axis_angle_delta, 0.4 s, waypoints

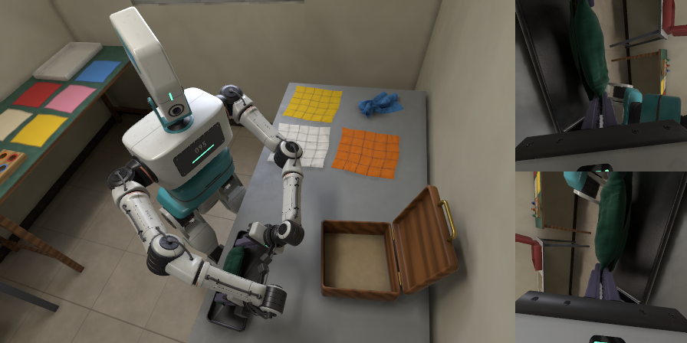R 437 -282 66, -69 -30 -66, 60 26 -75, 5. L 359 -105 66, -68 -30 -66, -61 -26 75, 7. Base. Camera 825 -322 1052, -50 39 -77, 74 65 -15

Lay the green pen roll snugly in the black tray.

right position: 0.0 0.0 -0.6; rotation: -0.40 0.91 -0.04 0.1; gripper: 0.5
left position: 0.0 0.0 -0.6; rotation: 0.18 0.97 0.19 0.1; gripper: 0.5
base: 0.0 0.0 0.0
